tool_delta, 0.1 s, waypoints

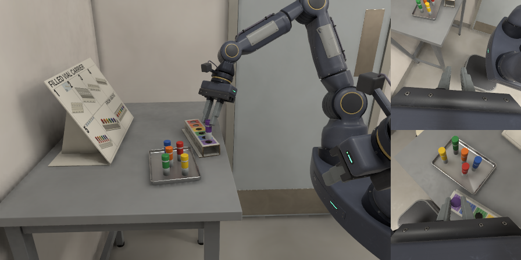R 38 335 898, -31 87 -39, -79 0 62, 21. L 230 261 430, -18 74 64, 96 0 27, 20. Base. Camera 448, -1 38 93, 100 2 0

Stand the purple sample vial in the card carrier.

R488499518500500500491 L500500500501500500500 B500500500
